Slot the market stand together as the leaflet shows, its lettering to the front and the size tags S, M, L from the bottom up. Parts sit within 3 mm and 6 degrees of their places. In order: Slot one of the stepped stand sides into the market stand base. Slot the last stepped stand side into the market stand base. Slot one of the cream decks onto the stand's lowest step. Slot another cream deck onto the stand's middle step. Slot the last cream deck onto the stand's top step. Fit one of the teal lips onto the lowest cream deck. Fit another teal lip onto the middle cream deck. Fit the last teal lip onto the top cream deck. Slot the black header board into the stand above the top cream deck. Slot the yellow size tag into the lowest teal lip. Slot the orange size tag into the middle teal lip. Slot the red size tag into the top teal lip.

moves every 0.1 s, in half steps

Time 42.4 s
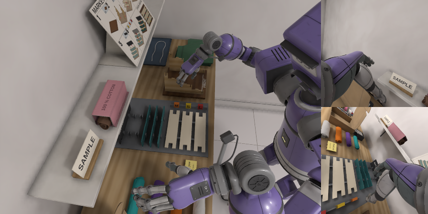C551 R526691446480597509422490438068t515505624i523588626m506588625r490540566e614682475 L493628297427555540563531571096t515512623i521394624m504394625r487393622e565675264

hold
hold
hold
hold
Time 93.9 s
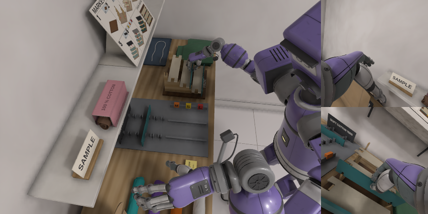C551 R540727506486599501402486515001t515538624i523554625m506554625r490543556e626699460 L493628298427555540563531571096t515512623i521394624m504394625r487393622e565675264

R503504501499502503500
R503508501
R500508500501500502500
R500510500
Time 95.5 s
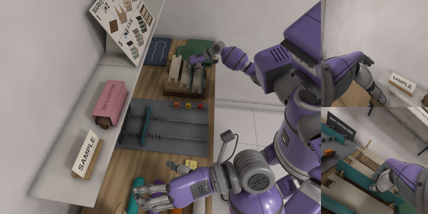C551 R540731506484599501402484515004t515535625i523555625m506554625r490543556e627701458 L493628297427555540563531571096t515512623i521394624m504394625r487393622e565675264

Rt500499499i500503500m500503500
R500498500t500498500i500503500m500504501
R500482500t500492500i500511500m500513501r500498504
R498464497t500490500i500512500m500515500r500499505
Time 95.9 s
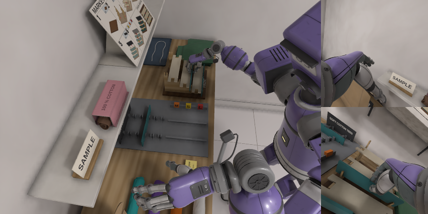C551 R540729506485599501402485515017t515530624i523562625m506562625r490542558e627701458 L493628298427555540563531571096t515512623i521394624m504394625r487393622e565675264

R490454485t500493500m500510500r500499505
R479454468i501504500m500503500r500499506
R463460443499500503500
R448464424501500504500r500499504
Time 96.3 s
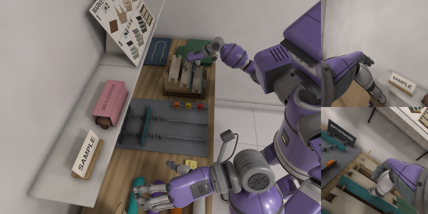C551 R534720497483599501403483516028t515525624i524568625m506568625r490541564e626700460 L493628298427555540563531571096t515512623i521394624m504394625r487393622e565675264

R439474413502500506500
R435486411500498507500e466524481
R432500410501498509500
R429512413501498509500
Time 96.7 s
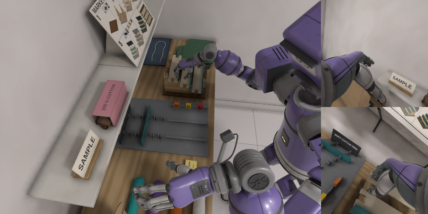C551 R520718479479598503403478515028t515525624i524568625m506568625r490540566e620704456 L493628298427555540563531571096t515512623i521394624m504394625r487393622e565675264

R429520417502500511500
R431528419502500511500
R431532419502498511500
R430534422501498509500
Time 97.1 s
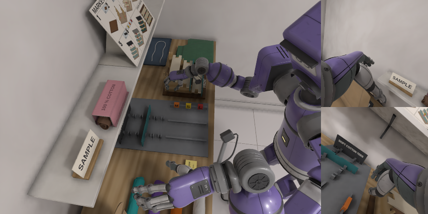C551 R505723462472596504405472514028t515525624i524568625m506568625r490540566e611710448 L493628297427555540563531571096t515512623i521394624m504394625r487393622e565675264

R430534422500500507500
R429534417502500506500e447526437
R431532416502500506500e446524432
R433528415502498506500e448518434
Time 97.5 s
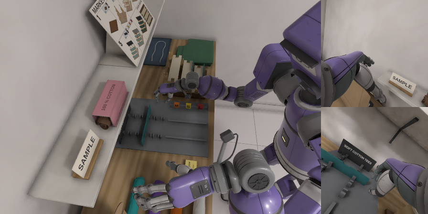C551 R490730445468595504406468514028t515525624i524568625m506568625r490540566e600715436 L493628297427555540563531571096t515512623i521394624m504394625r487393622e565675264

R432526413e446512435
R433522415501500504500
R435520418e450498452
R440518422e453492471
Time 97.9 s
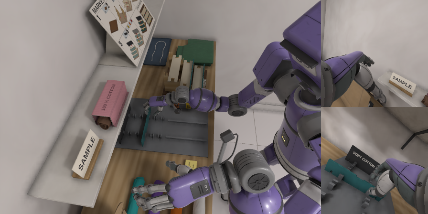C551 R476735427466594505407466513028t515525624i524568625m506568625r490540566e589717423 L493628297427555540563531571096t515512623i521394624m504394625r487393622e565675264

R454514440e462490489
R472510461e476490499
R487504480e488494503
R496500493
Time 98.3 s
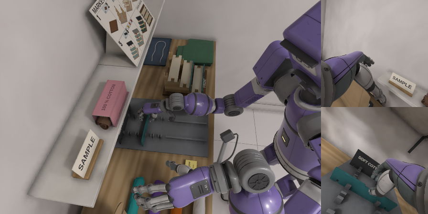C551 R471736420466594505407466513028t515525624i524568625m506568625r490540566e583715422 L493628298427555540563531571096t515512623i521394624m504394625r487393622e565675264

hold
hold
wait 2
R501520502501500502500t500505500i500496500m500495500
R499536503
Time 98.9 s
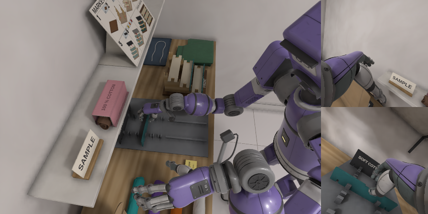C551 R471738420465594505407465513026t515526624i524567625m506567625r490540566e583715422 L493628297427555540563531571096t515512623i521394624m504394625r487393622e565675264

R501540502i500495500m500495500
R500528500t500504500i500495500m500495500
R500516500i500495500m500495500
R500508500t500504500i500495500m500495500
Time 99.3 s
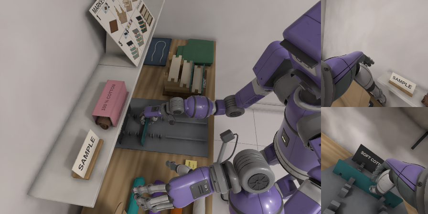C551 R471744420465594505407465513014t515532624i524561625m506560625r490540566e584716421 L493628297427555540563531571096t515512623i521394624m504394625r487393622e565675264

Rt500504500i500495500m500495500
Rt500504500i500495500m500495500
Rt500504500i500495500m500495500
Rt500504500i500495500m500494500
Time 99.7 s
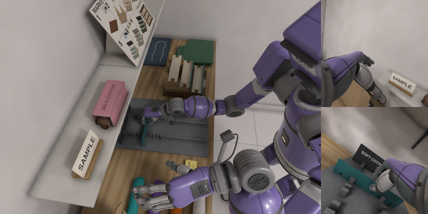C551 R471744420465594505407465513005t515535625i524555626m506555626r490540566e584716421 L493628298427555540563531571096t515512623i521394624m504394625r487393622e565675264

Rt500503499i499499499m500498499
Rt501509497i498496498m499496497r500500499
Rt502516494i498494497m499493495r500500497
R500498500t502517493i498492497m499492495
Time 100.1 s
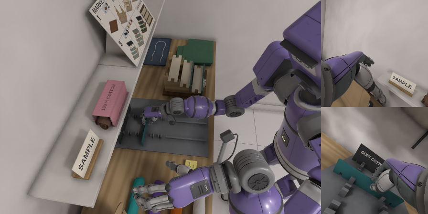C551 R471745420465594505407465513002t515537624i523554625m506554625r490540565e584716421 L493628298427555540563531571096t515512623i521394624m504394625r487393622e565675264

R497492499498500494500t502516494m500491496r500500497
R496486501498500487500r500500497
R496480501498498482500i499492497
R498478501497500481500r500500497
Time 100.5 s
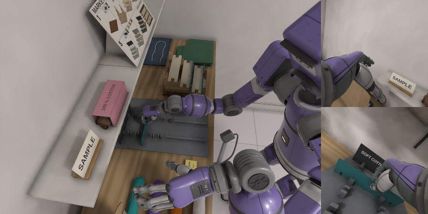C551 R471742420473596504405472513001t515537624i523554625m507554625r490540561e581714422 L493628298427555540563531571096t515512623i521394624m504394625r487393622e565675264

R498470501498500482500
R499466503498500487500r500501497
R508460509499500491500
R524458518
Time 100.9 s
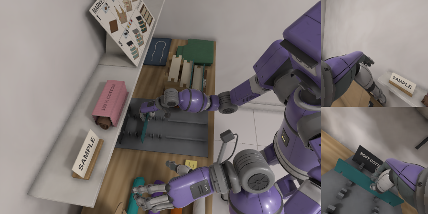C551 R471735421482598503403482513001t515537624i524553625m507553625r490541558e576711424 L493628297427555540563531571096t515512623i521394624m504394625r487393622e565675264

R541448533t501516494r500501499
R558438548
R564432558500502500500
R567432563r500501499
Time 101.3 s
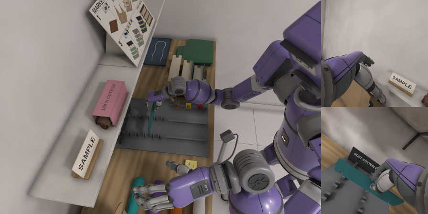C551 R482723430482598503403482514001t515537624i524553625m507553625r490542557e582712432 L493628298427555540563531571096t515512623i521394624m504394625r487393622e565675264

R567434566
R567438571
R566444576499502498500
R563448583
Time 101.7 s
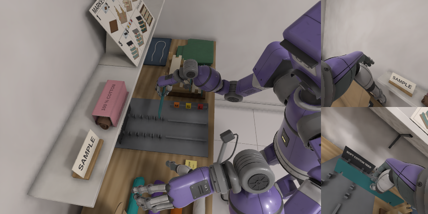C551 R496710444483598503403482515001t515537624i524553625m507553625r490543556e589710442 L493628297427555540563531571096t515512623i521394624m504394625r487393622e565675264

R559456591
R555468596
R551480600
R549488604
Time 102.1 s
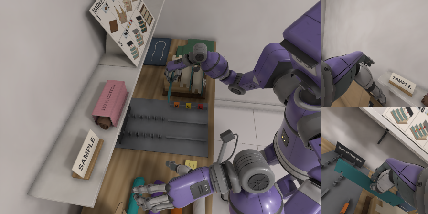C551 R508703464483598502403483515001t515537624i524553625m507553625r490543556e597706452 L493628297427555540563531571096t515512623i521394624m504394625r487393622e565675264

R544498608501502497500
R539506608
R536514607500502500500e521488517
R535518606
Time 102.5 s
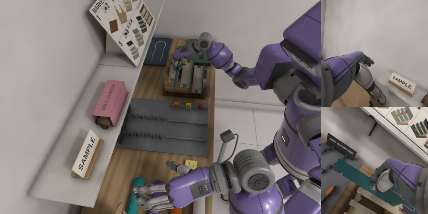C551 R517704486483599502403483516001t515537624i524553625m507553625r490543556e603702458 L493628298427555540563531571096t515512623i521394624m504394625r487393622e565675264

R531524604
R529526596502502499500i498494497m498492495
R521524572
R513520549
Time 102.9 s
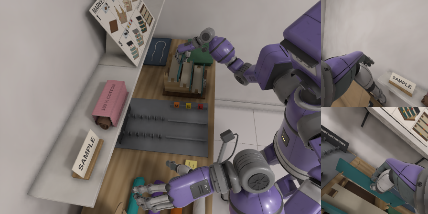C551 R523709506483599502403483516001t515537624i523554625m506553625r490543556e605699462 L493628298427555540563531571096t515512623i521394624m504394625r487393622e565675264

R506512524
R503504508
hold
Ri499493498m500493497
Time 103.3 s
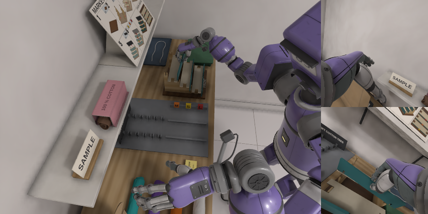C551 R523710509484599503403483517001t515537624i523554625m506553624r490543556e605698463 L493628297427555540563531571096t515512623i521394624m504394625r487393622e565675264

hold
hold
hold
R496508501498492497500
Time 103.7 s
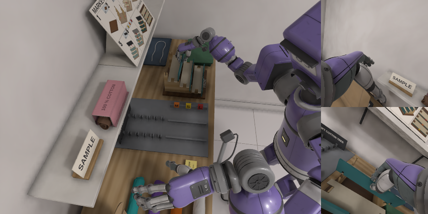C551 R523711509484599503403484516001t515537624i524554625m506553625r490543556e605698463 L493628298427555540563531571096t515512623i521394624m504394625r487393622e565675264

R493516500497486492500
R494516502498488494500
R496512501
R496510501
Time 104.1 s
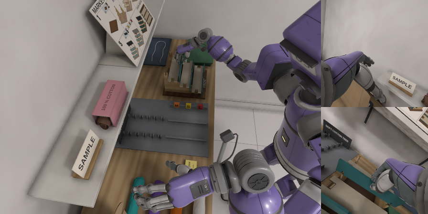C551 R522714509487599501401487510001t515537624i524554625m506553625r490543556e604696464 L493628298427555540563531571096t515512623i521394624m504394625r487393622e565675264

R496510501
R496514501
R497516499
R500512500
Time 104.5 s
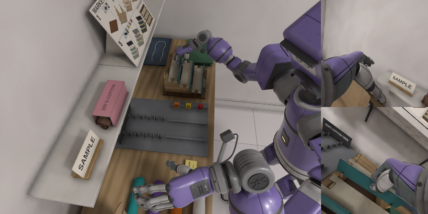C551 R521717509487599501401487510001t515537624i524554625m506553625r490543556e604697464 L493628298427555540563531571096t515512623i521394624m504394625r487393622e565675264

R500506500
hold
hold
hold
R501500502497502502500
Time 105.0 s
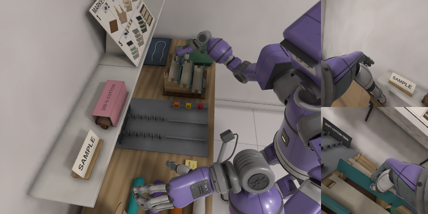C551 R522717509487599501401487510001t515537624i524554625m506553625r490543556e604697463 L493628298427555540563531571096t515512623i521394624m504394625r487393622e565675264

R501502502493504504500
R501506502
R500508500499502503500
R500510500t500516494
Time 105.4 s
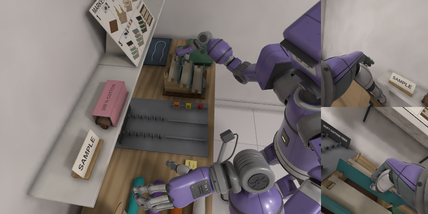C551 R522718509485599498402485512001t515537624i524554625m506553625r490543556e604698463 L493628298427555540563531571096t515512623i521394624m504394625r487393622e565675264

R500512500
R500512500
R500514500
R500512500
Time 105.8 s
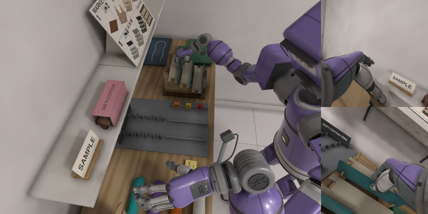C551 R522721509484599499402485512001t515537624i524554625m506553625r490543556e604699462 L493628297427555540563531571096t515512623i521394624m504394625r487393622e565675264

R500508500
hold
hold
Rt500508498i499497499m500497499
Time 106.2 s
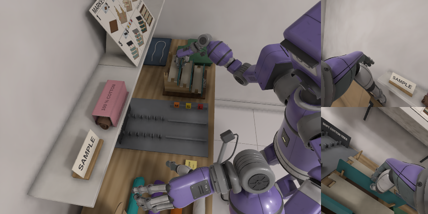C551 R522721509484599499402484512001t515537624i524554625m506553625r490543556e604699462 L493628297427555540563531571096t515512623i521394624m504394625r487393622e565675264

Rt500501500i500500501m500499500
R500502500t500499500i500501500m500501500
Rt500499499i500502499m500502500
Rt500499499i500503499m500503500
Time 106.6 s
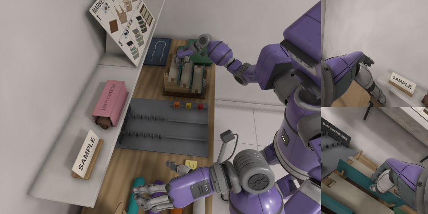C551 R522721509484599499402485512005t515534624i524555625m506554624r490543556e604699462 L493628297427555540563531571096t515512623i521394624m504394625r487393622e565675264

R500500500t500498499i500504500m500504500
R500484500t500492500i500510501m500513501r500498504
R499466498t500490501i500511501m500517501r500499505
R490454488t500493501m500511501r500499505
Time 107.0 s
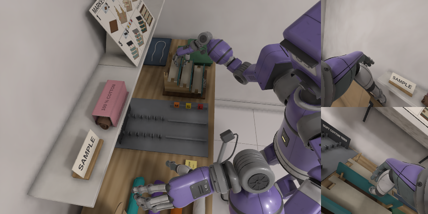C551 R521717509484599499402485512026t515527624i524566626m506568625r490542560e604698462 L493628298427555540563531571096t515512623i521394624m504394625r487393622e565675264

R479454471m500503500r500499506
R463458450499500503500m500499500
R446462432501500504500r500499504e471510485
R437474422501500504500
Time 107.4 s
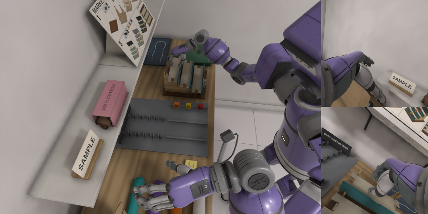C551 R513709498483598499402483513029t515525625i524568626m506569625r490540565e600698462 L493628298427555540563531571096t515512623i521394624m504394625r487393622e565675264

R432484418502500506500
R431496416502500506500
R429504417502500506500
R428514418501500509500
